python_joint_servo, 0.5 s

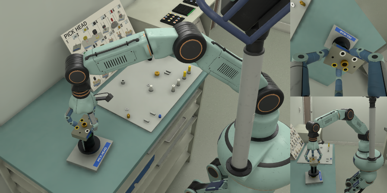R joints -53 41 61 -7 74 -58, 376 491 171, 0 0 -100, -38 92 0, 61, tips 0 -37 143, 34 20 143, -34 20 143. Torso joints 258. Base. Camera -285 889 1041, 49 -52 -70, -72 -69 1
arm.servo_j([-0.917, 0.707, 1.059, -0.124, 1.286, -1.016])
arm.gripper.move(0.061)
arm.move_thumb(0.000, -0.037, 0.143)
arm.move_index(0.034, 0.020, 0.143)
arm.move_middle(-0.034, 0.020, 0.143)
torso.move(0.258)
base.move(0.000, 0.000, 0.000)

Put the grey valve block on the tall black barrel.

arm.servo_j([-0.903, 0.684, 1.111, -0.100, 1.235, -1.043])
arm.gripper.move(0.046)
arm.move_thumb(0.000, -0.027, 0.140)
arm.move_index(0.013, 0.013, 0.136)
arm.move_middle(-0.013, 0.013, 0.137)
